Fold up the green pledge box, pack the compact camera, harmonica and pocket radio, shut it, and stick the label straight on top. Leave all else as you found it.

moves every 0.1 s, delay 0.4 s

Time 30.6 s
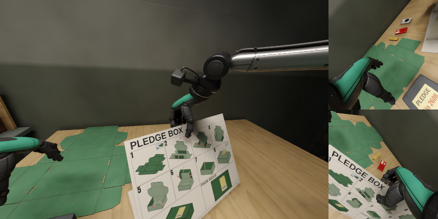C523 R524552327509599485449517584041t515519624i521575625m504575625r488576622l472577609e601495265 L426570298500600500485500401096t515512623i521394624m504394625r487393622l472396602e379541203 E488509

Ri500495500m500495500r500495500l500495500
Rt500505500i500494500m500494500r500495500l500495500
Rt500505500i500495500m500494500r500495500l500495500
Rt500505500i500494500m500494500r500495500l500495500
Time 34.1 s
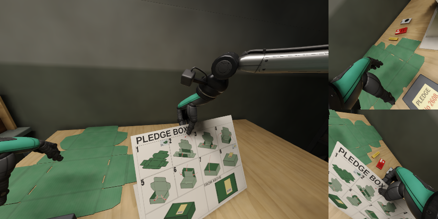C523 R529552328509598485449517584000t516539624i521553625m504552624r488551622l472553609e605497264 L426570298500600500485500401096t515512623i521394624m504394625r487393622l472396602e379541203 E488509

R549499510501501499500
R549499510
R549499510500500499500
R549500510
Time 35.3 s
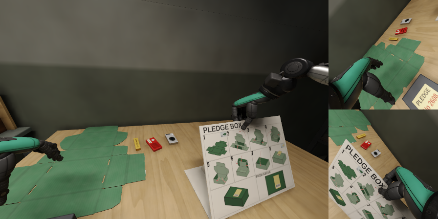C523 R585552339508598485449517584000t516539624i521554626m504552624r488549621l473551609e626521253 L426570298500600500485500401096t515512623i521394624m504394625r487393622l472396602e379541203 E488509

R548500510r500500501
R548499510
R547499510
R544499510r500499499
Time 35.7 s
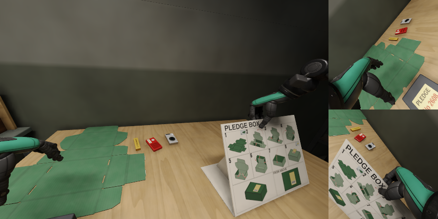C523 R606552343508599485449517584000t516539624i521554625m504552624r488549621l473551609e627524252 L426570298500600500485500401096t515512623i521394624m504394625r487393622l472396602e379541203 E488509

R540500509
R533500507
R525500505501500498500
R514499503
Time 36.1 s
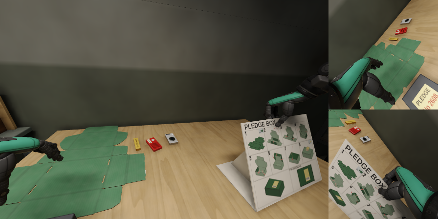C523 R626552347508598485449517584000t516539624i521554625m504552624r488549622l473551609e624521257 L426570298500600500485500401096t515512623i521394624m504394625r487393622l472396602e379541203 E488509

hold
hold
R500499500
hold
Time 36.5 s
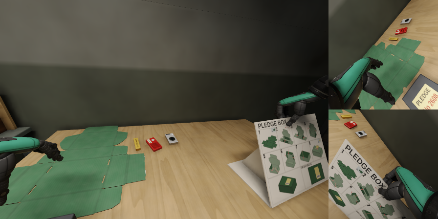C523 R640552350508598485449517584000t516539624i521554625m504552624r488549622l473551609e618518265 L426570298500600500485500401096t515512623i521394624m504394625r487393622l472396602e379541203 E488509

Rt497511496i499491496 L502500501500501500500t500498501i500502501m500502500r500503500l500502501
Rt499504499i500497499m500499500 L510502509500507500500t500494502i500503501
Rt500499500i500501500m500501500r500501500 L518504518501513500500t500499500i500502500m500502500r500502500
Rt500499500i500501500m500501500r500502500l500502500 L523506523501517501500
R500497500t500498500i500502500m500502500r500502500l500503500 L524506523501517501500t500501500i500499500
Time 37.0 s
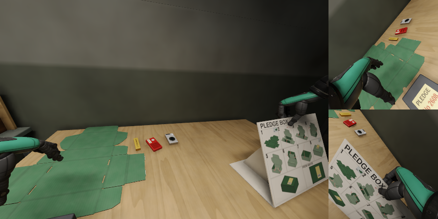C523 R642552350509598485449518584000t516539624i521554625m504552624r487549622l473551609e618518266 L426570298500600500485500401096t515512623i521394624m504394625r487393622l472396602e379541203 E488509

R500484499t500498500i500502500m500503500r500503500l500503500 L524505522501517500500
R497470498t500495500i500506500m500507500r500507500l500506500 L523505522501517500500
R484463494500500501500t500490500i500512499m500512500r500511500l499514500 L523505522501517500500
R470466489501501501500t499485500i500518499m500516501r500515500l500519500 L523506522501517500500
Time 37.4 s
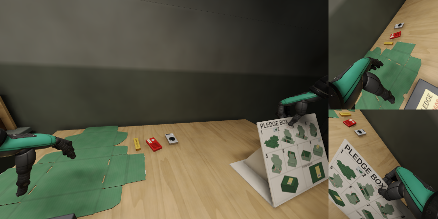C523 R642552350509598485449518584001t516537625i521555626m504553625r487550622l473552609e618518266 L432572305500600501469500405096t515510624i521397625m504396625r488396622l472398603e379541212 E488509

R460478483502502501500t499484500i500517500m500517501r500516500l499517501 L523505522501517501500
R453491480502503501500i500509500l500513500 L523504521502516501500e512501531
R449499480502503502500r500510500 L524505522502516500500e513501529
R447501480502503502500 L524505522501516500500
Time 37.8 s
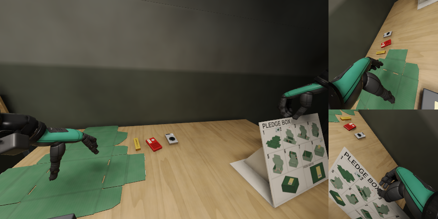C523 R639542349509599485449517584014t516532625i521562625m504560625r487558622l472559609e615514267 L442574314499600501446501416096t515509624i521396625m504396625r488396622l472398603e381543226 E488509

R447500479502503502500 L524505523501517500500
R447501479502503502500 L523505522501517501500
R448503478502503502500 L523505522501517501500
R449505477501503502500 L524506522501517500500
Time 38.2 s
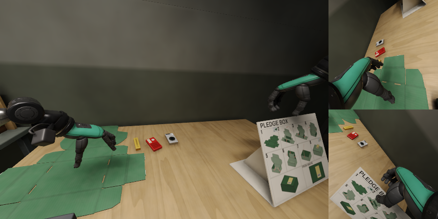C523 R620536343508599489452514587045t515517625i521578625m504577626r487574622l472579610e624517253 L452576324499600503427501431096t515510624i521396625m504396625r488396622l472398603e387544240 E488509

R452508476501503502500 L524506523501517500500
R455510477501503502500 L523505522501516500500
R462509480501502502500 L521504520501515501500
R469507483501501502500 L518503517501513501500
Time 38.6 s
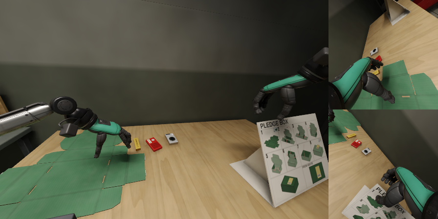C523 R598537334506600493456509590046t515516625i521577625m504577626r487578622l472580609e629526247 L463579333499600504412501452096t515510624i521396625m504396625r488396622l472398603e396546253 E488509

R481505489501501501500 L511502511501508500500
hold
L500500500501500500500
hold
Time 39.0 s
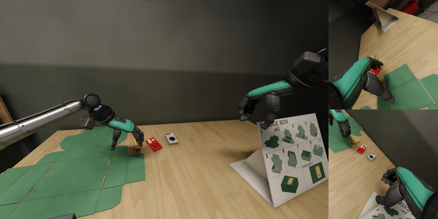C523 R579540325504600495460506592046t515516625i521577625m504577626r487578622l472580609e630531246 L472581342500600504403501474096t515510624i521396625m504396625r488396622l472398603e409548265 E488509

hold
R501501500
R503504501499502501500
R505510502497504502500
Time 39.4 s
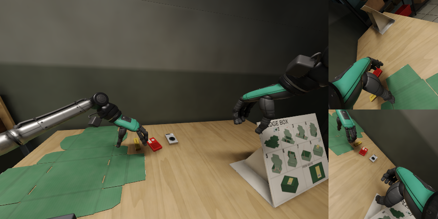C523 R574542323503600496461505592046t515516625i521577625m504577626r487578622l472580609e631532246 L475582345500600505402501481096t515510624i521396625m504396625r488396622l472398603e414548268 E488509

R507516503496506503500
R508523505495508504500
R507530506494510505500
R503535506493511505500e498533507 Le500500500
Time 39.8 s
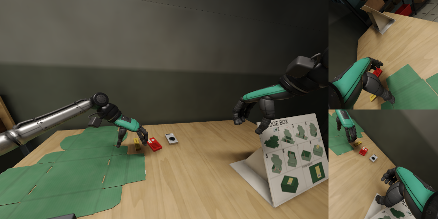C523 R574542323503600496462505592046t515516625i521577625m504577626r487578622l472580609e631533247 L475582345500600505402501481096t515510624i521396625m504396625r488396622l472398603e413548268 E488509

R496540506492511505500e495538511 Le499496500
R487542507492510506500e491539515
R478545506491509505500e487539518
R467544506491508504500e481539523
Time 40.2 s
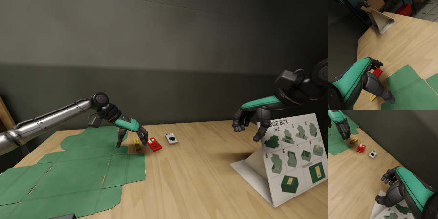C523 R577552325496599489472510596046t515516625i521577625m504577626r487578622l472580609e631541248 L475582345500600505402501481096t515510624i521396625m504396625r488396622l472398603e413548268 E488509

R455542505492506503500e475538527
R444537502494504501500e470535530
R435531499496503499500
R428523495498501498500
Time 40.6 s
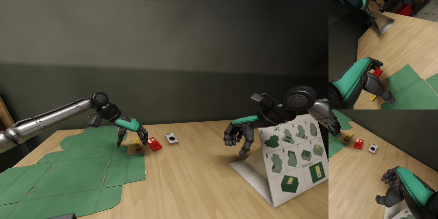C523 R571569327485596478485520597046t515516625i521577625m504577626r487578622l472580609e627558254 L475582345500600505402501481096t515510624i521396625m504396625r488396622l472398603e413547268 E488509

R424516491501499497500e456518536
R422510486504498496500e453511535
R424504482507497496500e452504533
R428498478509496496500e451498530
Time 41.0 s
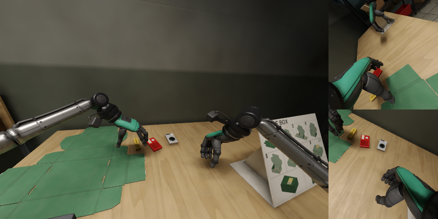C523 R549585328482594470492529595046t515516625i521577625m504577626r487578622l472580609e615573267 L475582345500600505402501481096t515510624i521396625m504396625r488396622l472398603e413547268 E488509

R434495475511496496500e452494527
R440493473513496496500e454490523
R448493473514496497500e458487518
R456492474514497498500e462486514
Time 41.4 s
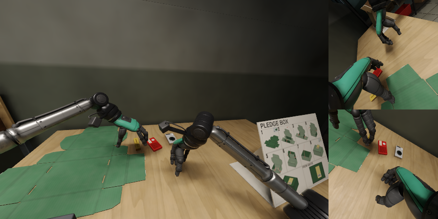C523 R517590324488596474491525597046t515516625i521577625m504577626r487578622l472580609e595578282 L475582345500600505402501481096t515510624i521396625m504396625r488396622l472398603e413547268 E488509

R464493476513497498500e467486511
R472495479511497499500e472487508
R478495483509497500500e478489505
R485497487507498500500e484492503
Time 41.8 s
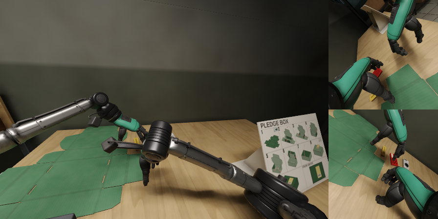C523 R491587314495600492486507599046t515516625i521577625m504577626r487578622l472580609e576573292 L475582345500600505402501481096t515510624i521396625m504396625r488396622l472398603e413547268 E488509

R491497492505499500500
R496499496502499500500
hold
hold
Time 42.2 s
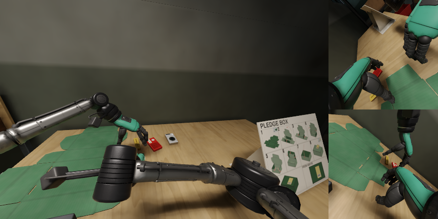C523 R479585306497600509482490598046t515516625i521577625m504577626r487578622l472580609e563568296 L475582345500600505402501481096t515510624i521396625m504396625r488396622l472398603e413547268 E488509

hold
hold
B500507500
B500518500
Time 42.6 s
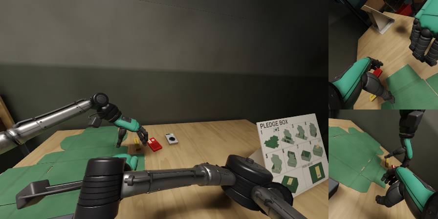C523 R476585304497599514481486597046t515516625i521577625m504577626r487578622l472580609e560567297 L475582345500600505402501481096t515510624i521396625m504396625r488396622l472398603e413547268 E488509

B501530500
B501540501
B501549501
B501556500
B501560500
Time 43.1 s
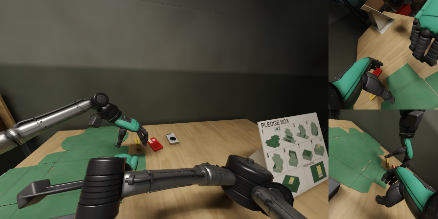C523 R476585304497599513481486597046t515516625i521577625m504577626r487578622l472580609e559567296 L475582345499600505402500481096t515510624i521396625m504396625r488396622l472398603e412547268 E488509

B501562501
B501562501
B501560500
B501554500
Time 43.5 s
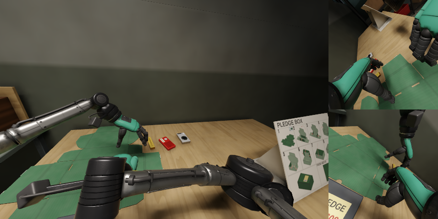C523 R476585304497599513481486597046t515516625i521577625m504577626r487578622l472580609e560567297 L475582345500600505402501481096t515510624i521396625m504396625r488396622l472398603e413547268 E488509

B501546501
B500537501
B500526500
B500514500
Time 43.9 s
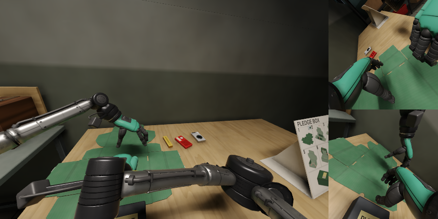C523 R476585304497599513481486597046t515516625i521577625m504577626r487578622l472580609e561567297 L475582345500600505402501481096t515510624i521396625m504396625r488396622l472398603e414547268 E488509

hold
hold
hold
hold
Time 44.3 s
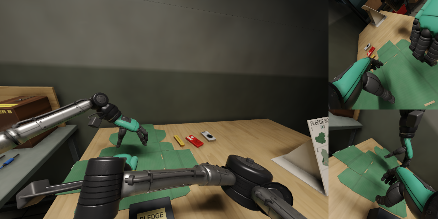C523 R476585304498599514481486597046t515516625i521577625m504577626r487578622l472580609e561567297 L476582345500600505402501481096t515510624i521396625m504396625r488396622l472398603e414547268 E488509

hold
hold
hold
hold
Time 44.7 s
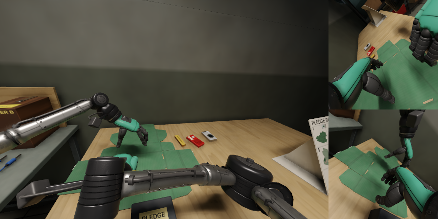C523 R476585304497599513481486597046t515516625i521577625m504577626r487578622l472580609e560567297 L475582345500600505402501481096t515510624i521396625m504396625r488396622l472398603e413547268 E488509

hold
hold
E506510
E519534
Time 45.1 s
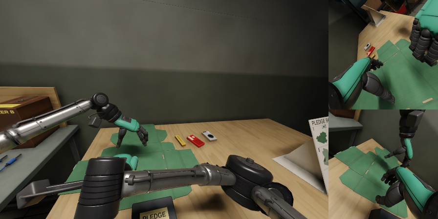C523 R476585304497599513481486597046t515516625i521577625m504577626r487578622l472580609e561567297 L475582345500600505402501481096t515510624i521396625m504396625r488396622l472398603e413547268 E488509

E534562
E544579
E541574
E528549
hold
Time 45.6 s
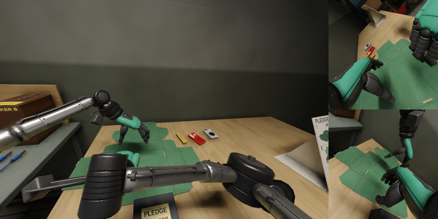C525 R478584305498599514483486598046t515516625i521577625m504577626r487578622l472580609e562566296 L478581346500600505401501483096t515510624i521396625m504396625r488396622l472398603e414546270 E489511

hold
hold
hold
hold
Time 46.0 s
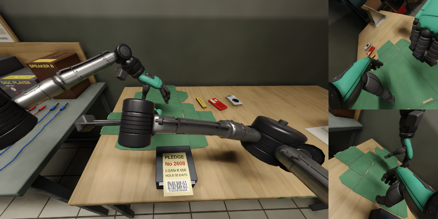C543 R491577310500599514499486599046t515516625i521577625m504577626r487578622l472580609e573559287 L498574350501600505400501499096t515510624i521396625m504396625r488396622l472398603e422539286 E499528

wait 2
Rt500497500i499505501m500494497r500498499l501500500
Rt500488501i497514502m501478485r501484493l501494500
Rt500478500i495521500m502468466r501470477l505471489
Rt500476498i495521497m502476458r502466454l507459468
Ri497514497m502489467r502481457l505470457
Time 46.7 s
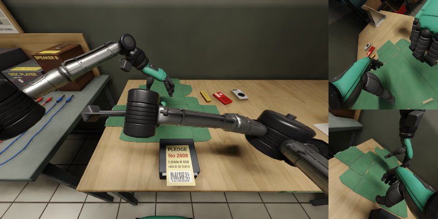C544 R492576310500599514501486599046t515516625i521578625m504577626r487578622l472580609e574558286 L500573351501600505400501501096t515510624i521396625m504396625r488396622l472398603e424538288 E500530

Rm501497486r501494474l502490464
Rm500499494l500500484
Rm500500497r500500498
Rr500500498l500500498
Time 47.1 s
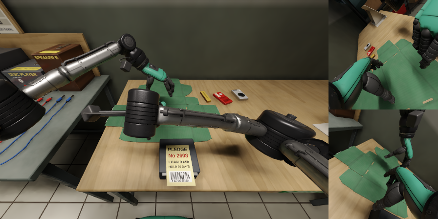C544 R492576310500599514501486599065t515492624i516602625m506544585r490541585l478542588e574558286 L500573351501600505400501501096t515510624i521396625m504396625r488396622l472398603e424538288 E500530

Rr500500498l500501497e504485504
Rr500500498l500500498e508470507
R500498500r500500498l500500499e508463507
Re507463505
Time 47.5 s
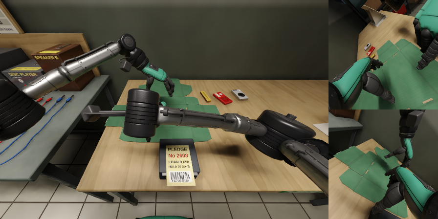C544 R492576310500599514501486599071t514488623i515606624m506543575r490540569l479539563e574558286 L500573351501600505400501501096t515510624i521396625m504396625r488396622l472398603e424538288 E500530

R500499499e505463504
R500499499e504463502
Re502465501
hold
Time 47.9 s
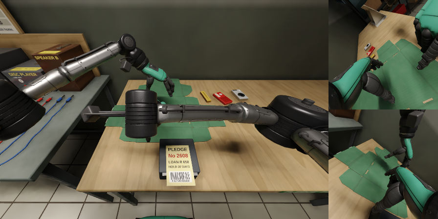C544 R492576310500599514501486599071t515488623i515606624m506543574r490540567l478539560e576549289 L500573351501600505400501501096t515510624i521396625m504396625r488396622l472398603e424538288 E500530

Re501492500
hold
hold
hold
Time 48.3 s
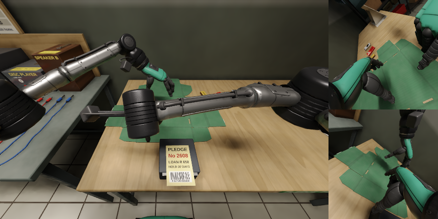C544 R492576310500599514501486599071t515488623i515606624m506543574r490540567l478539560e578533290 L500573351501600505400501501096t515510624i521396625m504396625r488396622l472398603e424538288 E500530

R500501500e500506500 L500501500
R500507500499500500500e499531503 L501508500e504523502
R500517501e497560505 L501518500499500500500e507547505
R500527502e493578505 L500529501e508559507
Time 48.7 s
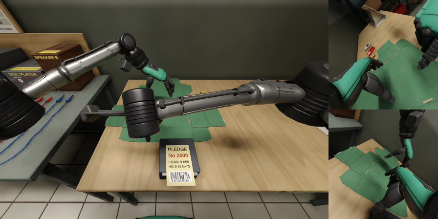C544 R492576310500599514501486599071t515488623i515606624m506543574r490540567l478539560e578531290 L500573351501600505400501501096t515510624i521396625m504396625r488396622l472398603e424538288 E500530

R500529502e490578503 L500528502e508556506
R501525501e490566502 L500524500e507550506
R500519499e493540507 L501518498e507544507
R500512498e496517513 L501511498e507538508
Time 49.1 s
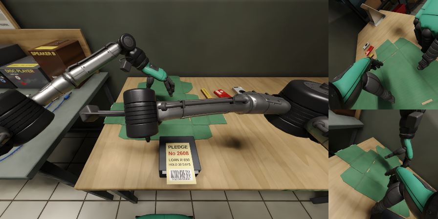C545 R492576308500599513500487599071t515488623i515606624m506543574r490540567l478539560e577539289 L500574349501600504400501501096t515510624i521396625m504396625r488396622l472398603e425543287 E500530

R500504498501500500500e497504513 L500503498e508529507
R500498499501500500500e498498507 L500497499501501500500e506514504
Le503502501
hold
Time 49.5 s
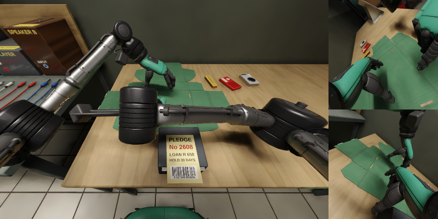C549 R492573302500599513500487599071t515488623i515606624m506543574r490540567l478539560e574552284 L500571343501600505400501500096t515510624i521396625m504396625r488396622l472398603e428552283 E500530

hold
hold
Le494494501
Le486484501
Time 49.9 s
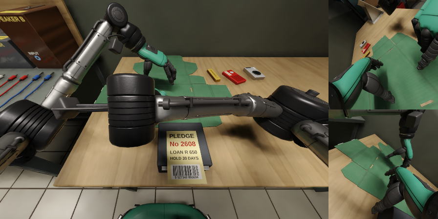C550 R492568300500599514500486599071t515488623i515606624m506543574r490540567l478539560e573548285 L500566340501600506400501501096t515510624i521396625m504396625r488396622l472398603e430555282 E500530

Le482476501
Le483474500
Le485474500
Le487474499
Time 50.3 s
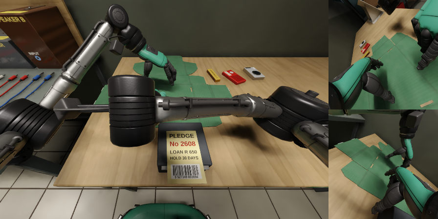C551 R492569300500599514501486599071t515488623i515606624m506543574r490540567l478539560e573548285 L500566340501600505400501501096t515510624i521396625m504396625r488396622l472398603e429554282 E500530

L499500500500499500500e489474499
L499499500e491473499
Le492473498
Le495473498
